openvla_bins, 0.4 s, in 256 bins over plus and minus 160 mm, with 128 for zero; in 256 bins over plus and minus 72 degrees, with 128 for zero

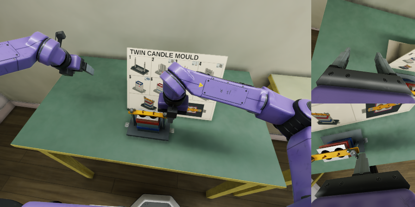R 57 58 580, 0 59 81, 99 12 -9, 0. L -316 -141 651, 6 9 99, 99 9 -7, 74. Base. Camera 1493, 0 -60 -80

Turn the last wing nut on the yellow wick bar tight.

110 131 126 128 128 128 0 128 128 128 128 128 128 201 128 128 128
